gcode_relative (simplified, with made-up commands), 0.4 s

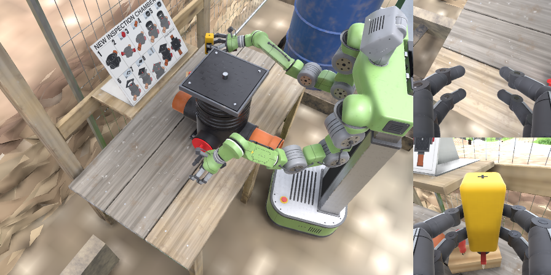R 728 -283 326, 95 18 -24, 18 -98 -1, 35, tips 19 -24 146, 18 27 146, -18 26 146, -18 -24 146. L 589 413 278, 55 14 -82, 10 -99 -10, 45, tips 19 30 147, 18 -31 146, -18 -31 147, -18 31 147. Base. Camera 383 1004 1474, 15 -53 -83, -96 -27 0

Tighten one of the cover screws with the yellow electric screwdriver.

T1 G91 G1 X-41.7 Y21.8 Z79.6 A0.1 B0.1 C-5.6 S19.5
T2 G91 G1 X0.0 Y0.0 Z0.0 A0.0 B0.0 C0.0 S45.6
